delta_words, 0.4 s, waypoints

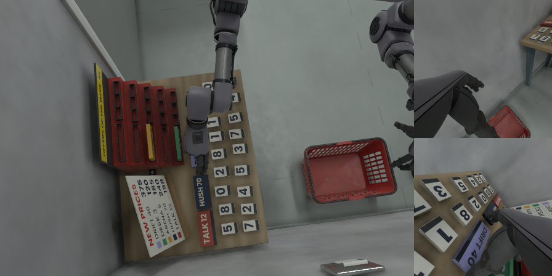R -40 1075 208, -25 97 -1, 20 4 -98, 96, tips 15 -7 124, 28 128 112, 5 129 120, -11 33 67, -26 32 63. L 548 915 186, -6 98 18, 3 -18 98, 96, tips 15 12 123, 26 -105 124, 5 -106 125, -16 -106 122, -40 -102 103. Base. Camera 1101, 0 98 22, 100 0 0

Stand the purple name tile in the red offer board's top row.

R up 1 away 6 ccw 1t501499500i500500500m500500500r500500500l500500500 L right 0
